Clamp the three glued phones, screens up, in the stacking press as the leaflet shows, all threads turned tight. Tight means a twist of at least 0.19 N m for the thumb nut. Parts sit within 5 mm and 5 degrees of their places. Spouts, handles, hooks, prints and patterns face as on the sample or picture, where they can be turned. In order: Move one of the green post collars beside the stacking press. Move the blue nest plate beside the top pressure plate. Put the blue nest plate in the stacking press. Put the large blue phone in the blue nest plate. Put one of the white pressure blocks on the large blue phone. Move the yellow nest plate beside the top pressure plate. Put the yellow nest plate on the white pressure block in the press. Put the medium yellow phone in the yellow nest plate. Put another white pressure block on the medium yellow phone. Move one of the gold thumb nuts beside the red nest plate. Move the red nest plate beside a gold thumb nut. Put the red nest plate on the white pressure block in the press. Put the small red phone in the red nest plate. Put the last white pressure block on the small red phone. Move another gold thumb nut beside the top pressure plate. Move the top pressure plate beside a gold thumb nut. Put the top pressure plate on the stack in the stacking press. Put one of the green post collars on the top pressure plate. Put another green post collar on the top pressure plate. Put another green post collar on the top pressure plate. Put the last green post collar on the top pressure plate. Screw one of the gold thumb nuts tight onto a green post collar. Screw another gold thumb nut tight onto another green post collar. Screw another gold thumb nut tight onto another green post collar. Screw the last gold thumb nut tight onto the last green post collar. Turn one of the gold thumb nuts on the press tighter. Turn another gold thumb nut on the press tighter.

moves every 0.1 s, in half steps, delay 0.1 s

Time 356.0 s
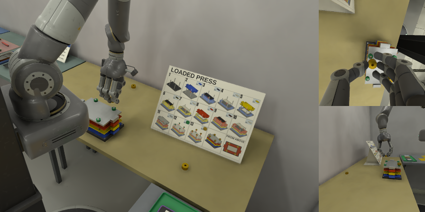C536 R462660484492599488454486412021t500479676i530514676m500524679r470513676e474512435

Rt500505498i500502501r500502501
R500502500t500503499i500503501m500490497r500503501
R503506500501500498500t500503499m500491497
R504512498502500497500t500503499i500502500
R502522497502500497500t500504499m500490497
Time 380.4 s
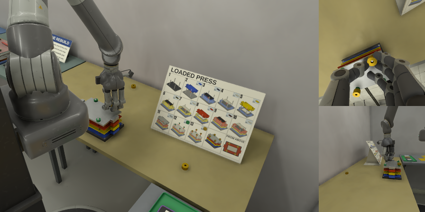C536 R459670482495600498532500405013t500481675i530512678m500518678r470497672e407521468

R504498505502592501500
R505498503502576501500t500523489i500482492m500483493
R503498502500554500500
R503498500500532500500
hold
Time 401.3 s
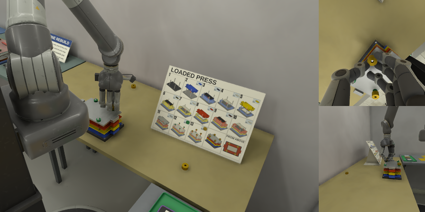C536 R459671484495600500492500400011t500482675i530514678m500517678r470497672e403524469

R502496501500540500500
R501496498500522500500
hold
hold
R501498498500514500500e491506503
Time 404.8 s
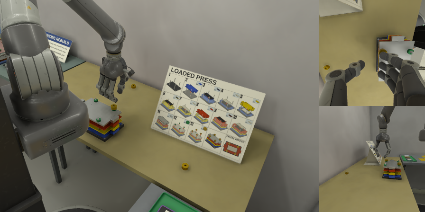C536 R463662496498600504456503410038t500468676i530529678m500529678r470529678e397524467

R506506541500414497500
R507506539502412497500e537494506
R507508539502414497500
R507508539502414497500
R509508540502414497500
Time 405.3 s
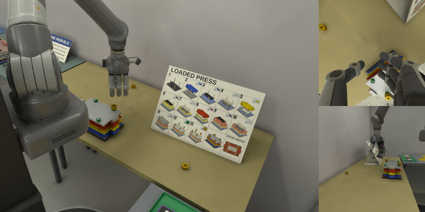C536 R465664507498600503537504407038t500468676i530529678m500529678r470529678e408523470

R509508540501414498500
R507510539501412498500
R507512539501412498500
R507510539502414497500
R507510539502414497500
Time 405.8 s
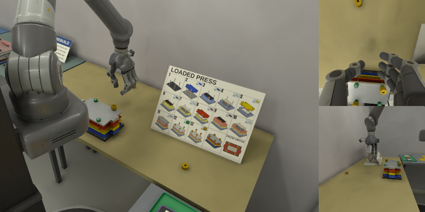C536 R467667518498600503594503465038t500468676i530529678m500529678r470529678e420523472

R506510541501414498500
R507510542501414498500
R509510540501414498500
R508510537501414498500e535516512
R507512539501412498500e534516511
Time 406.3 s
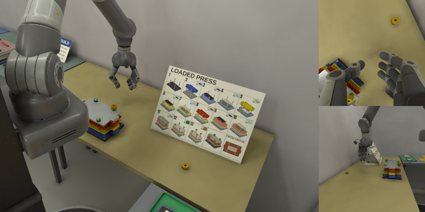C536 R469670529498600502589501546038t500468676i530529678m500529678r470529678e430527476

R506512541501412498500e538518512
R509510540503414500500e539518510
R508510537503414500500
R507510539501414498500
R509512540501414498500
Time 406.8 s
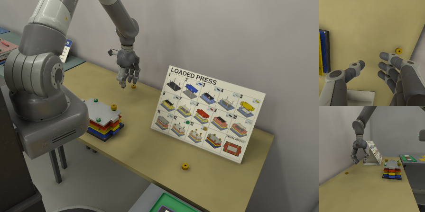C536 R471673540498600501525499597038t500468676i530529678m500529678r470529678e441532479

R509512540501412498500
R509510540503412500500
R507510542503414500500
R507512542500414500500
R509512543500414500500
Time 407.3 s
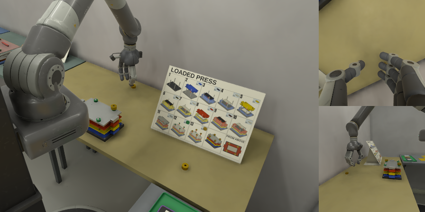C536 R473676552498600500444499583038t500468676i530529678m500529678r470529678e451541482

R509510543503414500500
R509510543503414500500
R510514541503416500500
R510520538502422501500e517548514
R507524532500436500500e511548515
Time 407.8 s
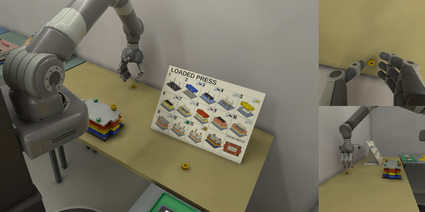C536 R476680563498600500402498518038t500468676i530529678m500529678r470529678e459553485

R504526525501452498500e509540511
R502524514503470500500
R503522507502486501500
R500514503
R500506500500498500500
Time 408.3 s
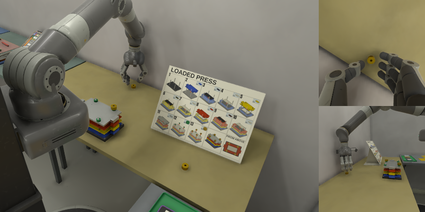C536 R477686567498600499400497492038t500468676i530529678m500529678r470529678e461562487

R500500500
hold
hold
hold
R499508502
R500518503
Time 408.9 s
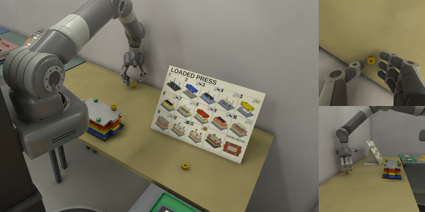C536 R477687567498600500400498492038t500468676i530529678m500529678r470529678e461562487

R502526501501500498500
R502530501
R500526500
R502516501
R500508500
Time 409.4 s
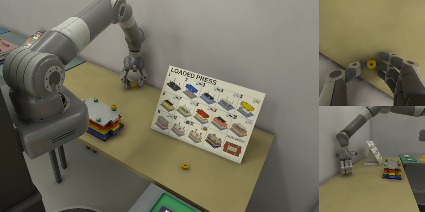C536 R477693568498600500400498491038t500468676i530529678m500529678r470529678e461567489

hold
hold
Rt500504500i500497500m500496500r500496500
Rt500511500i500489500m500489500r500489500
Rt500505499i500498500m500498500r500498500
Rt500512497i500495499m500495499r500495499
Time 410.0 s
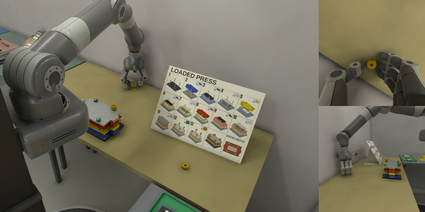C536 R477693568499600500400499492026t500473676i530524678m500523678r470523678e461567489

Rt500518493i500492497m500491497r500492497
Rt500519493i500490497m500489497r500490497
Rt500515494m500488496
Rt500513495m500485495r500496499
Rt500511496i500498500m500482495
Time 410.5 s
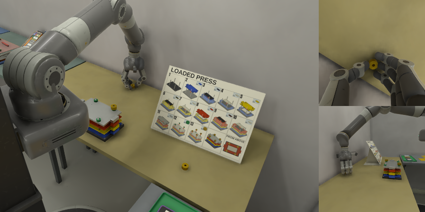C536 R477693568498600500400498492021t500482673i530514675m500526679r470514675e461567489

Rr500498500
hold
R500500500
R500496500
R500492500
R500486500t500512496i500499500m500481494r500499500
R500482500
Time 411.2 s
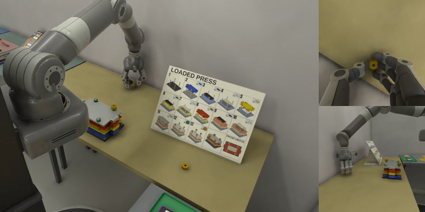C536 R477693568498600500400498492021t500482674i530513675m500526679r470512675e461567489

R500482500
R500482500
R500486500
R501492498t500510497
Rt500509497r500501501
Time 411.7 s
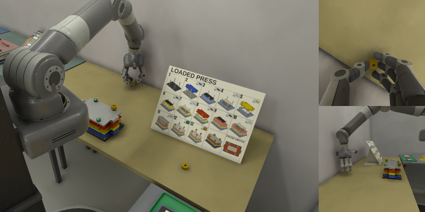C536 R477688568498600500400498492021t500482674i530513675m500526679r470511675e461563488

R502498501i500500501
Rt500509497i500501501m500483495
Rt500508498m500485496r500501500
R498498499t500506498i500502500m500486496r500502500
R498490499t500505499i500502501r500502501
